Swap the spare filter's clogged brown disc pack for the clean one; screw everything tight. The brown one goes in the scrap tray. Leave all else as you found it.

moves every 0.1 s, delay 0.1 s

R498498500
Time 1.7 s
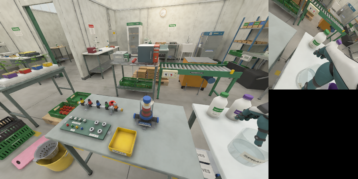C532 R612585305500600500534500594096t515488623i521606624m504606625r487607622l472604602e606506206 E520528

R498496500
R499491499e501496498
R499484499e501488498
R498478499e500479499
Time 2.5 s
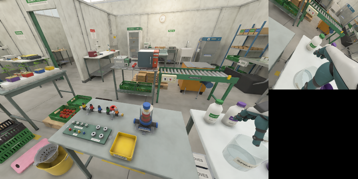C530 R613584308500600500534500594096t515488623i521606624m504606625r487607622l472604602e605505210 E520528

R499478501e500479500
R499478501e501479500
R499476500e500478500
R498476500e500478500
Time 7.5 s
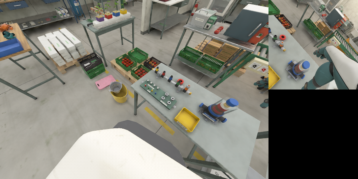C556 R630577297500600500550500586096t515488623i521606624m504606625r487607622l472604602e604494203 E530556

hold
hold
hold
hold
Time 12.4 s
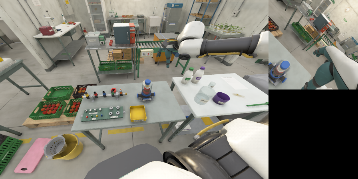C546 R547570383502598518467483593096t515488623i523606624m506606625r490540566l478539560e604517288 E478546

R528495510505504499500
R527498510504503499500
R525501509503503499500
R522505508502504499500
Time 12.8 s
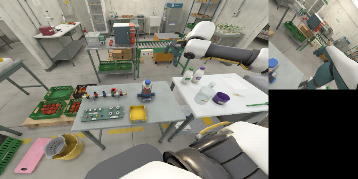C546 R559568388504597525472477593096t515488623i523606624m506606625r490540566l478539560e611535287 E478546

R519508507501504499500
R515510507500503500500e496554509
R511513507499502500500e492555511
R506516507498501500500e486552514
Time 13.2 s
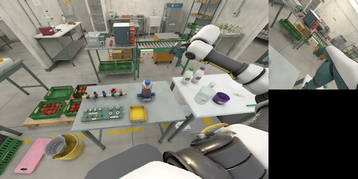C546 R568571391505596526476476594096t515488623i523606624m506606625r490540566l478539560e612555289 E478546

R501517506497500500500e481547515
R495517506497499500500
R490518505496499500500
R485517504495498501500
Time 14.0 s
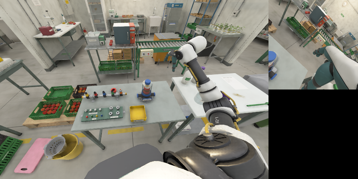C546 R562586395502599516472485595096t515488623i523606624m506606625r490540566l478539560e591589303 E478546

R469509500495493500500
R469506499495493500500
R470504499495493500500
R470502498496493500500
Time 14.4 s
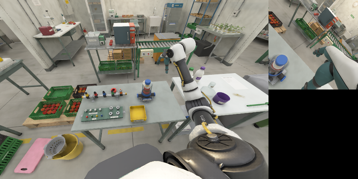C546 R550591395501600509463492593096t515488623i523606624m506606625r490540566l478539560e576596310 E478546

R471500497497493500500
R473499496497493500500
R476498495497494500500
R479498496498494500500
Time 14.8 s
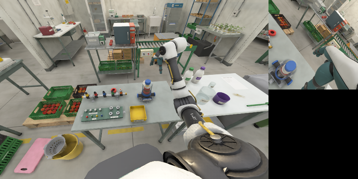C546 R539592394500600503454497589096t515488623i523606624m506606625r490540566l478539560e563598315 E478546

R482498496498495500500
R486497497
R490497497499498500500
R494497497
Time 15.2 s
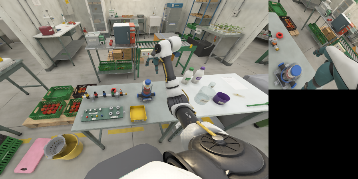C546 R532592393500600500448500586096t515488623i523606624m506606625r490540566l478539560e556599317 E478546

R497498498500499500500
R499498498
hold
hold
hold
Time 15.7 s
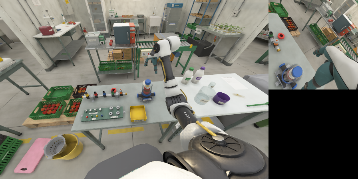C546 R530592393500600500447500585096t515488623i523606624m506606625r490540566l478539560e555598317 E478546

hold
hold
R499497497
R498496497
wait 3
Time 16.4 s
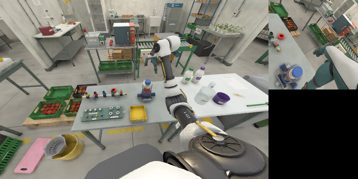C546 R530591393500600500447500585096t515488623i523606624m506606625r490540566l478539560e554598318 E478546

R500504499500502500500t500506501i501490501m500493500
R499510499500505500500t500512501i501485501m500488500
R499517499500509500500t500513501i500486500m500488500
R498520500500511500500t500513500i500489500m500488500
R498523500500511500500t500512500i500495500m500488500
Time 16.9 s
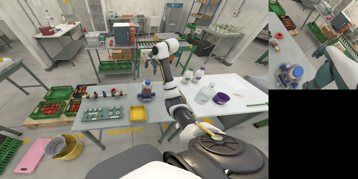C546 R530595393500600500453500588080t515499624i524591625m506596625r490540566l478539560e554601316 E478546

R498524500500511499500t500506500i500494500m500489500
R499523500500511499500t500506500i500495500m500495500
R498522501501511500500t500505500i500498500
R499523500501512500500t501522497i499491499m500491498r500501498l501500498
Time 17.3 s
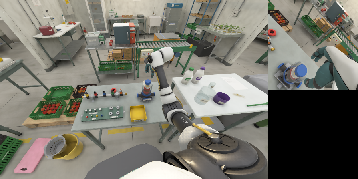C546 R530606394500600500467500595059t515509624i524583625m506583625r490540566l478539560e550607311 E478546

R498523500500512500500t500505500i500497500m500496500r500500499l501500500
R498523500500511500500t500497500i500500501m501500500r500500501
R498522500500511500500i500504501m500504501r500500501l500500501
R499522500500511499500i500502500
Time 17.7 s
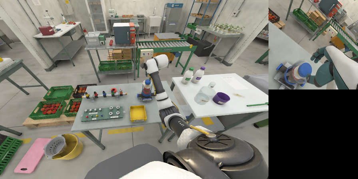C546 R529616394500600500483500599046t515518624i524579625m506579625r490540566l479539559e547613307 E478546

R499520499500510499500
R499516498500508500500
R500510499501509500500
R500505499500522500500
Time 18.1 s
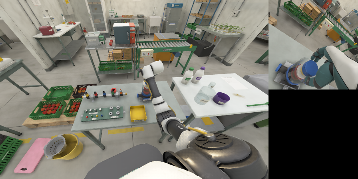C546 R529624395500600500497500600053t515513624i523581625m506581625r490540566l479539560e543616303 E478546

R499501499500534500500
R498498498500527499500
R498498498500512499500
hold
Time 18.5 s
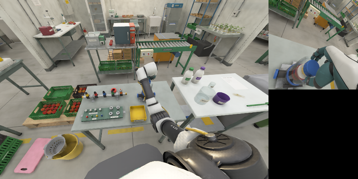C546 R529626395500600500531500595053t515513624i523581625m506582625r490540566l479539560e534617303 E478546

hold
hold
hold
R499497498500499500500t500506500i500495500m500495500
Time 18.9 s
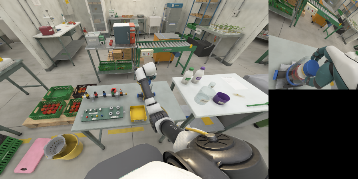C546 R529626395500600500534500594053t515513624i523581625m506581625r490540566l479539560e533617303 E478546

R499496497500498500500
R499496497500498500500i500495500m500495500
R500497498500498500500t500499500i500495500m500495500
R500497499500498500500t500499500i500499500m500499500
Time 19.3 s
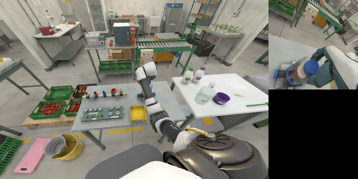C546 R529626394500600500532500595045t515517624i524577625m506577625r490540566l479539560e534617302 E478546

R499498499500498500500t501516498i499493499m500493498r500500499l500500499
R499498498500498500500t502532492i499485497m500486495r500500497l500500497
R499498498501497500500t504542485i498479494m500480492l501500497
R499497499501491500500m500481493r500500497
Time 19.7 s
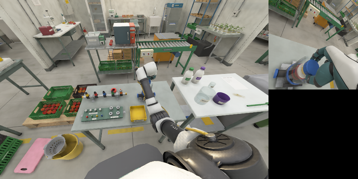C546 R529626394500600499529501596041t516519624i523575625m506575625r490540565l478539559e534617302 E478546

R499497499500482500500t503541485i498477494m499479493r500500497l501501498
R499497499500469500500i498476494l501500498
R498497499501458500500r500500497l500500498
R497497499501451501500t495541484r500500497l500500498
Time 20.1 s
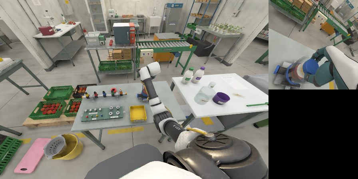C546 R530626394500600499506501600039t523520624i523576625m505572625r490540561l479540555e541617302 E478546

R496497498500449501500t491540484i499475493m501484494l500500498
R496497497500448501500t490540484r500501497l500501498
R497497497500449501500
R499497498500450501500i499477494m501480493l500501498
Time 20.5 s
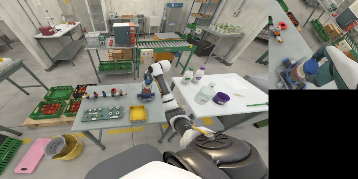C546 R529625394501600499441501581039t516520624i523575625m505574625r490540558l479540553e556612306 E478546

R499497499500450501500
R499497499500450501500r499501499l500501499
R500498499501452500500t503534489i498482496m500482494
R499497498501459500500t503529491i498485496m500485495r500501499
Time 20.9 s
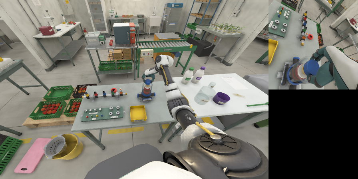C546 R529625394500600499403500524039t512520624i524574625m506575625r490541557l478541551e556600316 E478546

R499497498501466500500t503531491i498484497m499484495r500502499
R500498498500470500500t503531491
R500497498500477500500t503530491m499485495
R499497497500488500500t503534489i498482495m500483494
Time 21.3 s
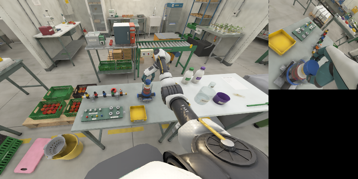C546 R529625394500600500404500473040t513520624i524575626m506575625r490543556l478542551e546585326 E478546

Rt503533490i498483496
Rt504534489i498482495
Rt504538487i498480495m499481494
Rt505541485i497478494m499479493
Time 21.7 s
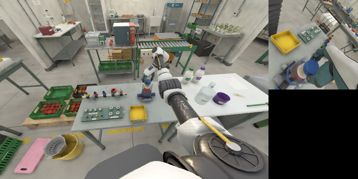C546 R529625394500600500407500463040t513519624i524574625m507574625r490543556l478542551e543580328 E478546

hold
hold
R500497496t506541484
hold
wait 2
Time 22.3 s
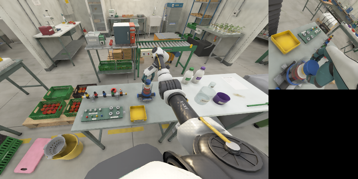C546 R529625394500600500407500463039t513519624i524574625m506574625r490543556l478542551e543581328 E478546

Rt503522495i499489498m500489497
R499496496500503500500t500499500i500499500m500499500
R499496496500510500500t500498500i500502500m500502500
R500497497500519500500t500497500i500504500m500504500
R501498498500529500500t502494500i500508500m500508500r500499502l500499501
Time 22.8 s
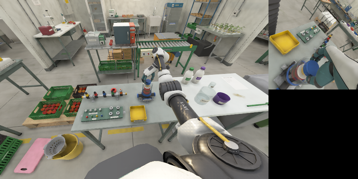C546 R529625393500600500405500468044t512516624i524575626m506575626r490543556l478542551e545584326 E478546

R500499498500536500500t502495500m500507500r500496503l501497503
R499499498500541500500t502497500i500502500m500502500r500499505l501498505
R498498498500548500500t501501500r500499504
R498498498500553500500r500501505l500500502
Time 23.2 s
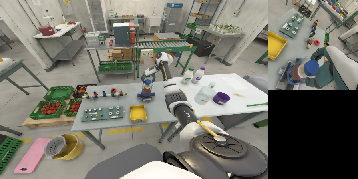C546 R529625394500600500401500515055t514512624i524582626m506583626r490540559l479539554e555598317 E478546

R499498498501556500500r500499505l500500502
R498498498501558500500
R498498499500559500500r500500502
R498498499500557500500r500500501l501500502
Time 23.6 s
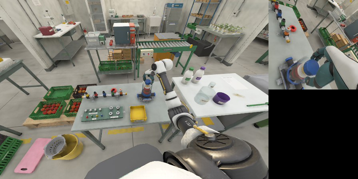C546 R529625394501600500440500580053t515513624i524581626m506581626r490540565l478539557e557611306 E478546

R499498499500556500500
R499499499500557500500
R499499499499558499500l500500501
R499499498499558499500
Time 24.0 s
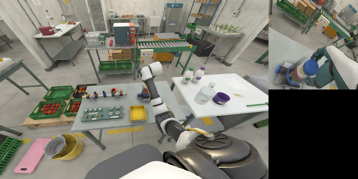C546 R529625394499600500516500599053t515513624i524581626m506581626r490540566l479539559e539617302 E478546

R499498498499559499500
R498498499499560499500
R498498499499559499500
R499498499499558499500
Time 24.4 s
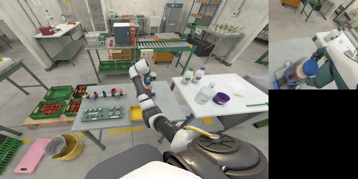C546 R530625394499600500583501556053t515513624i524581626m506581626r490540566l479539559e522610308 E478546

R500497498500541499500
R500497497500520499500
hold
hold
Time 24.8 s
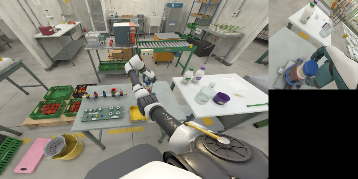C546 R530625393500600500600500501053t515513624i524581626m506581626r490540566l479539559e517597316 E478546

hold
hold
R499498500
R499499501
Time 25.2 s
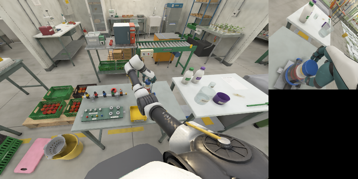C546 R530625394500600500600500501053t515513624i524581626m506581626r490540566l479539559e517597316 E478546

R499499501
hold
hold
hold
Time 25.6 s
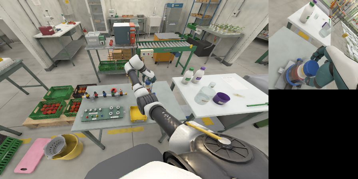C546 R529625394500600500600500501053t515513624i524581626m506581626r490540566l479539559e516596317 E478546

R499499498500499500500t500505500i500495500m500494500
R499499499500498500500
R499498499500498500500t500505500i500495500m500494500
R500498498500498500500t500504500i500494500m500494500
R500498498500498500500t501500500i500498500m500498499
